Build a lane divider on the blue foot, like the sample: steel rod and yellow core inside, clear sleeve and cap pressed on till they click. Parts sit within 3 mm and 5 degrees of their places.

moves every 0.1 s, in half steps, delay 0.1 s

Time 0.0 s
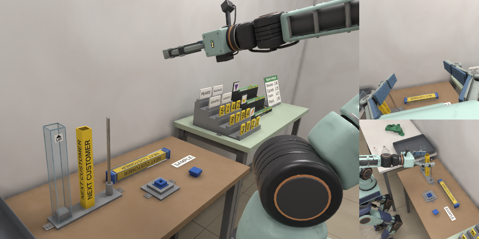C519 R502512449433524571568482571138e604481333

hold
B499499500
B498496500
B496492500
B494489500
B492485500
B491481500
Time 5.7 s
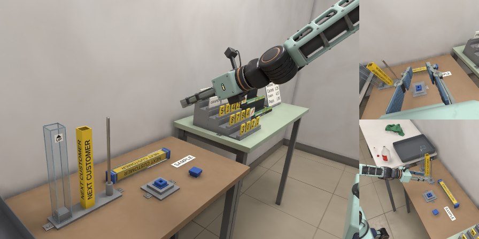C519 R508551438437551559565494575045e615460379

R429550438491498496500
R429548438493498497500
R429548438493498497500
R430550437491498495500
R431550441491498496500e430534464
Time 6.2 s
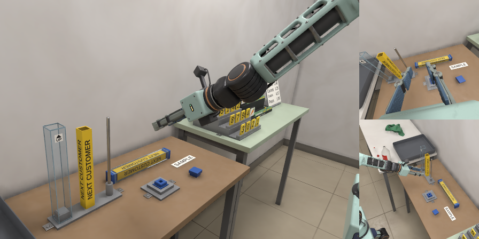C519 R489565422439558555565497576045e594467370

R432548442493498497500
R439542446493498497500
R452532458494498498500
R468522473496498499500
R484510485
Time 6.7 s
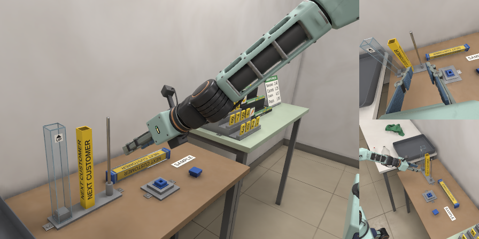C519 R473576408441563550564499577045e580475364

R495502496
hold
hold
R491514512
R482530525
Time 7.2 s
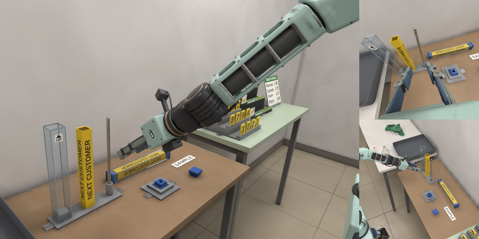C519 R471577407440563550564500577045e578476364

R470546538
R463554546499500502500
R462558549
R465556546
R473540537
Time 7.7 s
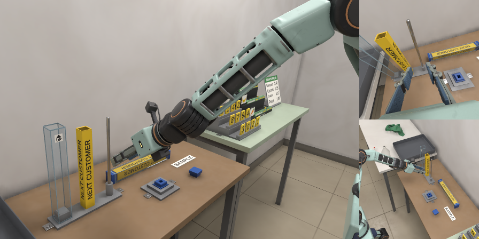C519 R463591418440563550564500577045e564488366

R480526524
R489512511
hold
R500498500
hold
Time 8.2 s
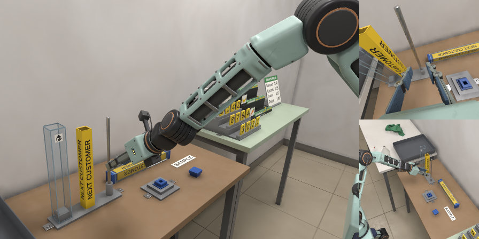C519 R459596423440563549564500577045e561491367

R497500503
R487500510e491512495
R475500520e485518501
R465500525502500501500
R462500531
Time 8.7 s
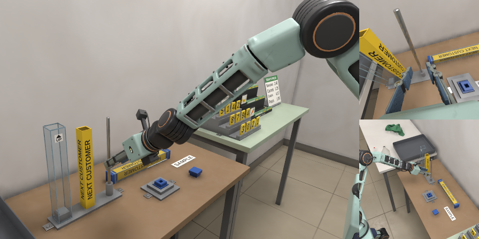C519 R456596426440563550564500577045e558495368

R467500526
R475498520
R485498511
hold
hold
